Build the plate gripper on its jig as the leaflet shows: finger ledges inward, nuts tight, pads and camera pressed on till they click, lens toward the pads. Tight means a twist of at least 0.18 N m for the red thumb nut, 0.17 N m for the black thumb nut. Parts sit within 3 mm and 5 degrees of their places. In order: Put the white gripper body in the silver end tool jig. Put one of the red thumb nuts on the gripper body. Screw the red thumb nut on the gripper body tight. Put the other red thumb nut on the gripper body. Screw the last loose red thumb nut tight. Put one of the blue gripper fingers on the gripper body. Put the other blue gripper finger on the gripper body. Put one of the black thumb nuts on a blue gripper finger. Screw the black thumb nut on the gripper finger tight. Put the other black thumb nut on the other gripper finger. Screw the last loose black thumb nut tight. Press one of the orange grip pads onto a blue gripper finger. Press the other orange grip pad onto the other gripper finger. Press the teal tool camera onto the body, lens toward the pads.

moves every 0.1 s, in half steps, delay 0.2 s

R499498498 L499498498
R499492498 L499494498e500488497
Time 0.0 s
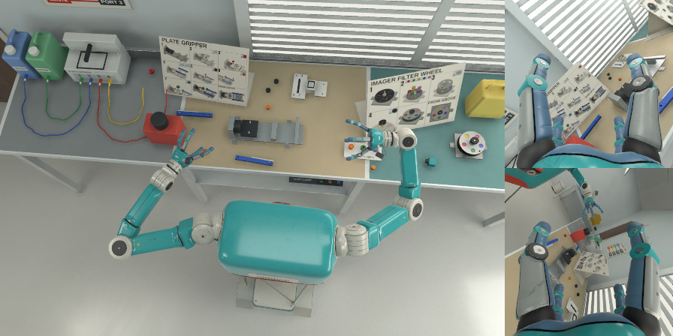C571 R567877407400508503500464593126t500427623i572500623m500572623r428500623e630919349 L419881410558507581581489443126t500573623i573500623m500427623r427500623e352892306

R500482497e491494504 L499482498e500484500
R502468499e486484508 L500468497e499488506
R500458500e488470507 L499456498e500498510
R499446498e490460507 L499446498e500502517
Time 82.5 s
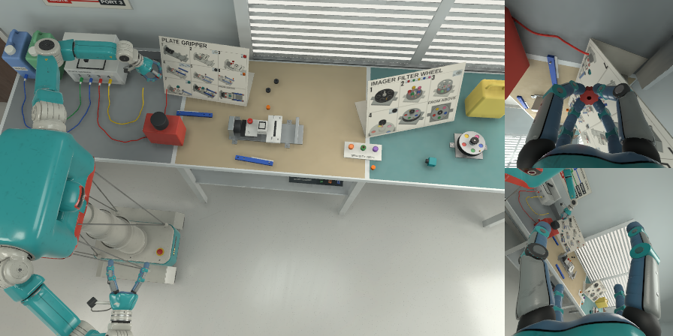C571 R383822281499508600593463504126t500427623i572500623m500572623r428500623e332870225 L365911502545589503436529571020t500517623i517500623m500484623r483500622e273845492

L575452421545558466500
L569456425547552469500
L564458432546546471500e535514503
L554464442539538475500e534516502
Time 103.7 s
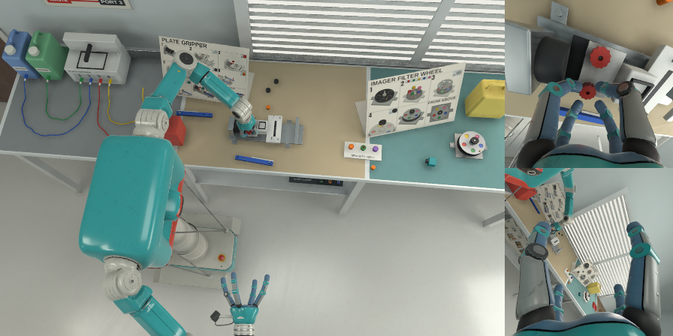C571 R474822272500508600593464503126t500427623i572500623m500572623r428500623e423870217 L466938445507600499535499594030t500522623i522500623m500478623r478500623e405858481

L500500500491388502500
L498502501491392502500
L498506501494410499500
L498510501496436498500
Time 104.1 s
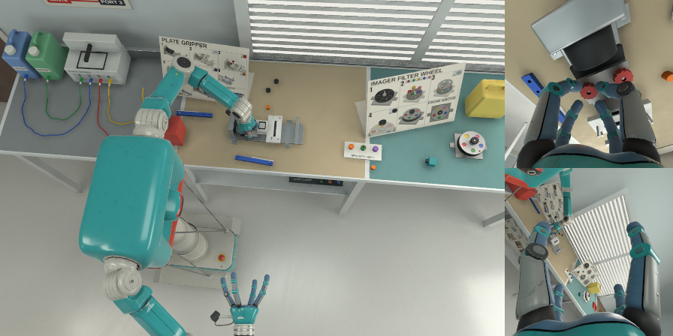C571 R474822272500508600593464503126t500427623i572500623m500572623r428500623e423870217 L466938445507600499455504589030t500522623i522500623m500478623r478500623e401864479

L499508498497466500500
hold
L500498500500498500500
hold
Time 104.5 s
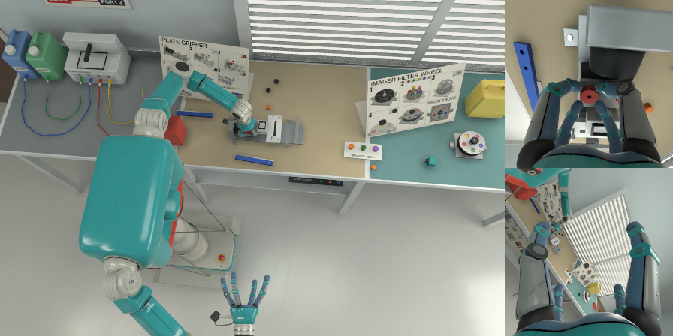C571 R474822272500508600593463503126t500427623i572500623m500572623r428500623e423870217 L466940445507600499431506572030t500522623i522500623m500478623r478500623e400868478

hold
L498498501500506500500t500496500i496500500m500504500r503500500
L498498501500516500500i495500500m500505500r504500500
L500496500503532500500t500495500i495500500m500505500e509484506
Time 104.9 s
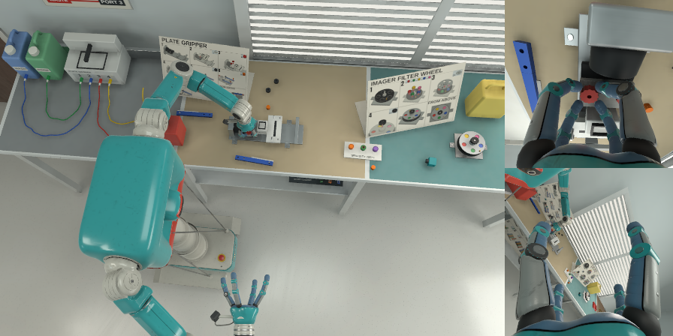C571 R474822272500508600593463503126t500427623i572500623m500572623r428500623e423870217 L466940445507600499431506573029t500521623i521500623m500479623r479500623e400868478

L499496498504552499500t500495500i494500500m500505500r504500500
L500498500507580500500t500501500i499500500m500506500r504500501
L500498500507602500500t500498499i497500499m500503499r501500500
L500498500507612500500t500491496i488500494m500511494r510500495
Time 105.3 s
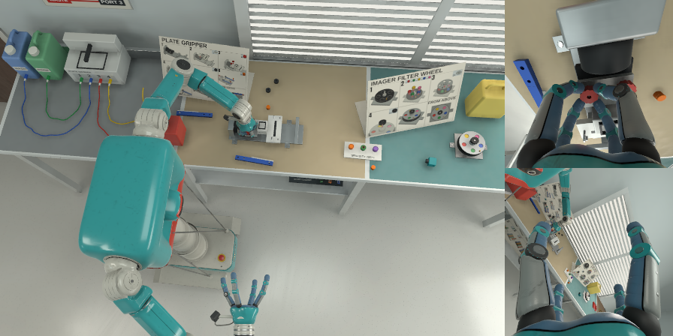C571 R474822272500508600593463503126t500427623i572500623m500572623r428500623e423870217 L466940445507600499465503594022t500519624i518500624m500483624r482500624e402864479

L500498500509614498500t500484492i478500488m500519489r518500489
L500498500509616498500t500481490i474500484m500523485r522500486
L500496500510616500500m500523486r521500487
L500496500510616500500
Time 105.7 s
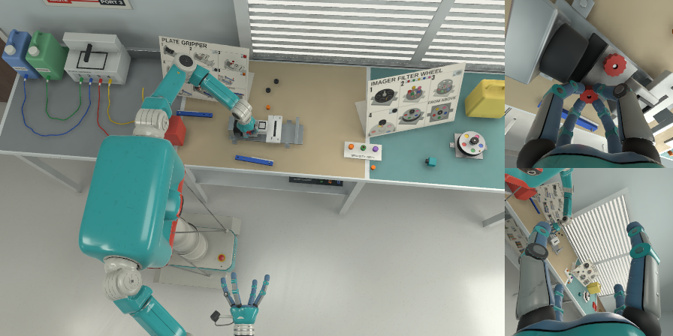C571 R474822272500508600593463503126t500427623i572500623m500572623r428500623e423870217 L465940445507600499547498588019t500517623i517500623m500485623r484500622e405858481

L503496500509616498500m500522487
L503496500509616498500
L503496500509616498500
L503496500509616498500
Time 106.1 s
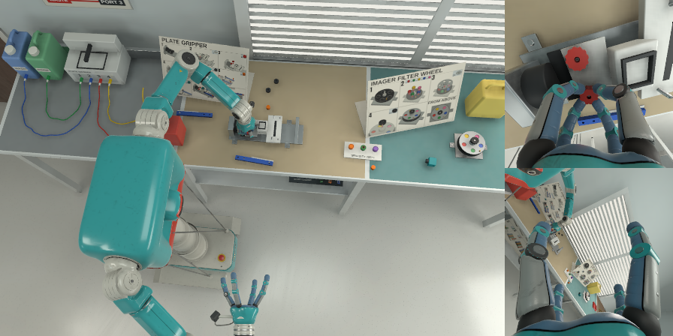C571 R474822272500508600593463503126t500427623i572500623m500572623r428500623e423870217 L465940445506600499597494522019t500517623i517500623m500484623r484500622e408854481

L503496500509616498500
L502496499509616498500
L503496498509618498500
L503496498509616498500i475501485m501522487r520501489
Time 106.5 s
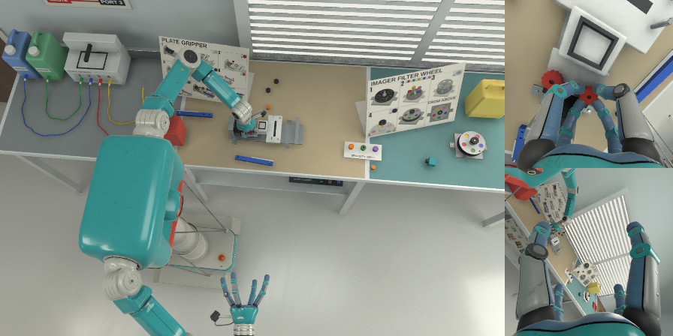C571 R474822272500508600593463503126t500427623i572500623m500572623r428500623e423870217 L465940445506600499579495440019t500517623i517500623m500484623r484500622e411850482

L503496498509616498500
L503496498509614498500
L503496498509614498500
L503496498507616500500
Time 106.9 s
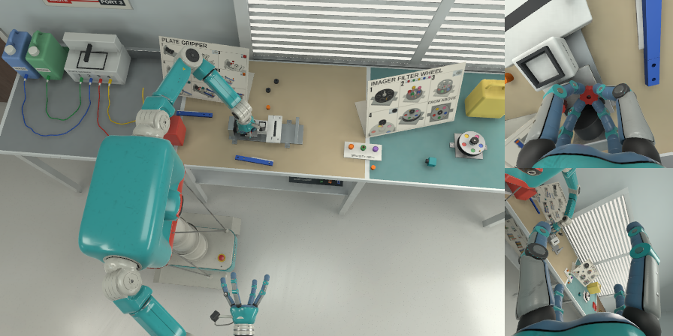C571 R474822272500508600593463503126t500427623i572500623m500572623r428500623e423870217 L465940446506600500506500400019t500517623i517500623m500484623r484500621e413847481

L502496496507618500500
L502496496509616498500i475501484m501523486r519501489e513484498
L502496496509612498500i475501484m501523486r519501489
L502496496506594498500i475501484m501523486r520501489
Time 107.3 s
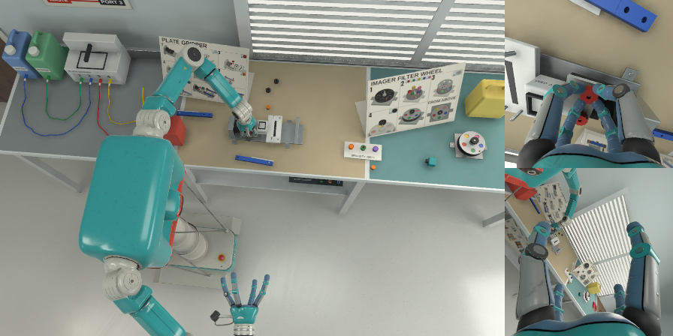C571 R474822272500508600593463503126t500427623i572500623m500572623r428500623e423870217 L465940446506600500428504431019t500517623i517500623m500484623r484500622e415844481

L500496497503570498500i475501484m501523486r520501489
L500496497502538499500i475501484m501523486r520501489
Li475501484m501523486r520501489
Lt500485492i477501487m502521488r517501491
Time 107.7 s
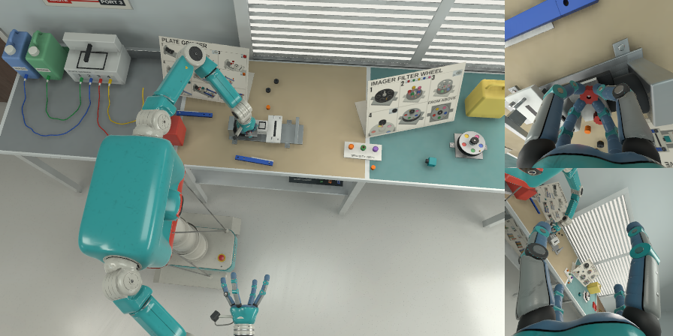C571 R474822272500508600593463503126t500427623i572500623m500572623r428500623e423870217 L465940446507600499403506477019t500517623i517500623m500484623r484500622e416843481

Lt500483490i475501484m502523486r520501489
Lt500487493i481501489m501518490r515501492
L500492497499494498500t500495498i493500497m500506497r505500498
L500490497499486498500t500501500i501500500m500499500r499500500
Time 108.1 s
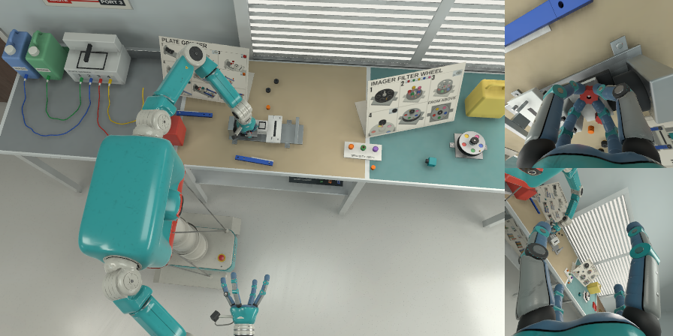C571 R474822272500508600593463503126t500427623i572500623m500572623r428500623e423870217 L465940446506600499403506477019t500517623i517500623m500484623r484500622e416843481

L500486497499468498500t500502500i502500500m500498500r498500500
L500484497496448498500t500503500i503500500m500497500r497500500
L499488498493420500500i503500500m500497500
L498494501491398502500t500502500
